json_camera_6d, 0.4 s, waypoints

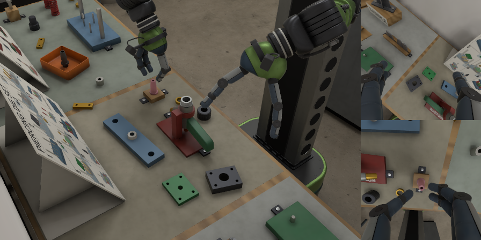R -79 -136 1208, -3 71 71, -73 -50 47, 30, tips 0 -24 145, 12 23 146, -12 23 147. L 121 -9 839, -38 91 15, -91 -40 14, 126, tips 0 75 145, 12 -74 147, -12 -74 147. Base. Camera 823, 0 -73 -69
{"right": {"position": [-0.079, -0.136, 1.208], "rotation": [-0.685, 0.501, -0.530, -0.728, -0.502, 0.467], "gripper": 0.030, "thumb": [0.000, -0.024, 0.145], "index": [0.012, 0.023, 0.146], "middle": [-0.012, 0.023, 0.147]}, "left": {"position": [0.121, -0.009, 0.839], "rotation": [-0.190, 0.083, -0.978, -0.907, -0.397, 0.142], "gripper": 0.126, "thumb": [0.000, 0.075, 0.145], "index": [0.012, -0.074, 0.147], "middle": [-0.012, -0.074, 0.147]}, "base": [0.000, 0.000, 0.000]}

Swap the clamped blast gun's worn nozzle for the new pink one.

{"right": {"position": [-0.079, -0.117, 1.226], "rotation": [-0.685, 0.501, -0.530, -0.728, -0.502, 0.467], "gripper": 0.023, "thumb": [0.000, -0.019, 0.144], "index": [0.012, 0.020, 0.145], "middle": [-0.012, 0.019, 0.146]}, "left": {"position": [0.121, -0.009, 0.839], "rotation": [-0.193, 0.085, -0.978, -0.907, -0.395, 0.145], "gripper": 0.126, "thumb": [0.000, 0.075, 0.145], "index": [0.012, -0.074, 0.147], "middle": [-0.012, -0.074, 0.147]}, "base": [0.000, 0.000, 0.000]}
